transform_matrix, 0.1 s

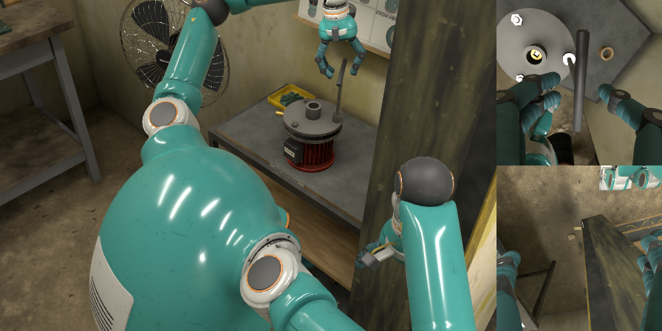R 182 -344 301, 0 0 -100, 0 100 0, 126, tips 0 -75 146, 12 74 147, -12 74 147. L 517 203 316, 11 -12 -99, 67 -72 17, 40, tips 0 29 145, 12 -28 147, -12 -28 146. Base. Camera -272 -660 1024, 38 64 -66, 85 -53 -3
right matrix: -1.000 -0.001 0.001 0.182 -0.001 1.000 0.000 -0.344 -0.001 0.000 -1.000 0.301; gripper: 0.126; thumb: 0.000 -0.075 0.146; index: 0.012 0.074 0.147; middle: -0.012 0.074 0.147
left matrix: 0.731 0.673 0.114 0.517 0.682 -0.721 -0.122 0.203 0.000 0.167 -0.986 0.316; gripper: 0.040; thumb: 0.000 0.029 0.145; index: 0.012 -0.028 0.147; middle: -0.012 -0.028 0.146
base: 0.000 0.000 0.000

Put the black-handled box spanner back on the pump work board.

left matrix: 0.731 0.673 0.113 0.517 0.682 -0.721 -0.123 0.203 -0.001 0.167 -0.986 0.316; gripper: 0.032; thumb: 0.000 0.025 0.145; index: 0.012 -0.023 0.147; middle: -0.012 -0.023 0.146
